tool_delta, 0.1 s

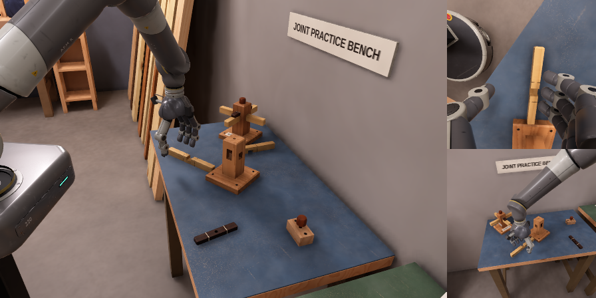R -148 548 990, 0 100 -1, 60 1 80, 81, tips 0 -59 176, 30 44 178, 0 45 178, -30 43 178. Camera 631, 1 50 87, 100 -2 0

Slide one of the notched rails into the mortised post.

R512510501499500500480t500511500i500488500m500488500r500488500
